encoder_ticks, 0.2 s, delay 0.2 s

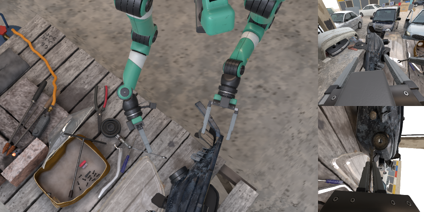R joints 22 -19 86 77 -43 -3, 322 -155 943, 81 39 -43, 43 11 90, 8. L joints -29 -32 127 -23 -32 25, 304 88 1083, 88 -25 -41, -28 -96 0, 80. Torso joints 474. Base. Camera 819 -130 2559, -39 1 -92, 0 100 1
2298,1829,3026,2920,1559,2016,8,1719,1681,3497,1791,1686,2328,80,474,0,0,2048

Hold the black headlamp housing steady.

2336,1816,3043,2983,1544,1838,0,1721,1680,3497,1794,1686,2326,80,474,0,0,2048
